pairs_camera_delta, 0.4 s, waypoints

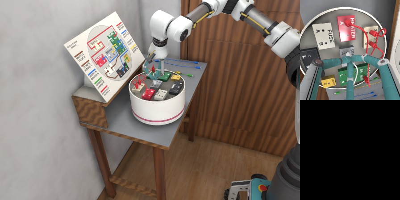R 23 -106 1111, -8 62 78, -51 -70 50, 0, tips 0 -3 201, 7 5 200, -7 4 201. Base. Camera 1553, -7 -79 -61

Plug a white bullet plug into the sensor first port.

position x=+0 y=+10 z=+8 grip=-1 thumb thumb_x=+0 thumb_y=+8 thumb_z=-4 index index_x=-10 index_y=-7 index_z=-4 middle middle_x=+11 middle_y=-7 middle_z=-4 | base forward=+0 left=+0 turn_left=+0.0
